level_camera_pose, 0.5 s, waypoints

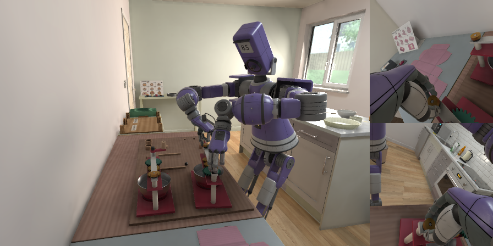R 101 364 905, -1 100 1, 86 1 -50, 19, tips 14 30 124, 24 64 126, 6 64 125, -10 40 64. L 111 364 676, 1 100 0, 31 0 95, 19, tips 16 -30 124, 24 -64 125, 6 -64 126, -10 -40 63. Base. Camera 542, 0 28 96, 100 0 0
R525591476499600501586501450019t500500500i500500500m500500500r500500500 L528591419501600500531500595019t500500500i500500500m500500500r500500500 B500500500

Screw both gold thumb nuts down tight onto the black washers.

R526591476500600501513501401003t504515496i498489497m499493497r500500494 L528591419501600500594499533004t500484495i499507498m500509496r500500495
